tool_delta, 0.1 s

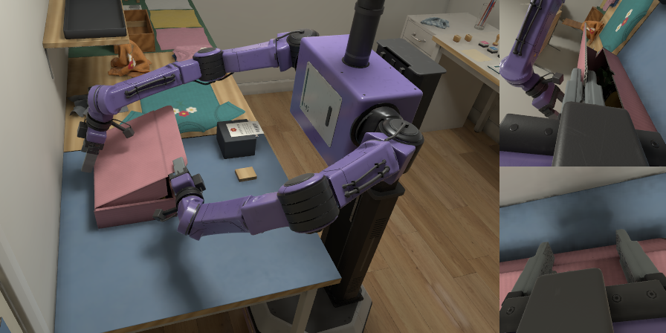R -425 816 964, -37 92 -11, -29 0 96, 83. L -136 736 865, -29 0 96, 34 94 10, 6. Base. Camera 896, 5 64 76, 100 -7 0

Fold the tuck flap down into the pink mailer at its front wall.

R497499511500500500500 L501504500500500508498 B500500500
